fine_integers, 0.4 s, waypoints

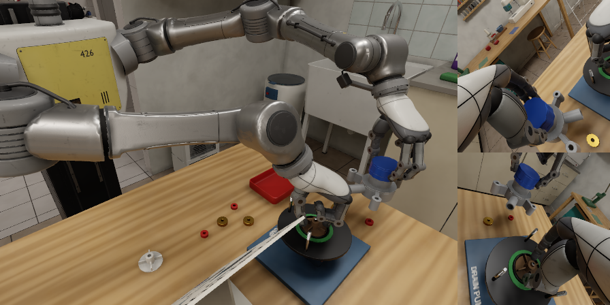R 789 112 93, 0 0 -100, 80 60 0, 15, tips 15 29 134, 16 73 135, 7 47 80, -11 43 71. L 852 292 152, 0 0 -100, -87 50 0, 47, tips 13 -16 134, 27 -79 136, 7 -80 136, -11 -47 60. Base. Camera 899 -278 477, -55 65 -53, 76 65 0
78872,11203,9316,14113,28063,2,1496,1497,2893,13444,1588,7305,13513,687,4712,8001,-1075,4341,7133,85247,29214,15247,15771,-27137,-20,4723,1296,-1628,13389,2670,-7898,13559,717,-8044,13556,-1073,-4671,6020,0,0,0

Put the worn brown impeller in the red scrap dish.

78890,11198,9323,14108,28061,-5,519,1644,3682,13445,1650,6714,13521,619,4711,7975,-1052,4322,7179,85265,29196,15286,15776,-27145,-45,3225,1295,-4623,12693,2481,-6508,13259,605,-6525,13121,-1072,-4679,6022,-10,0,-4
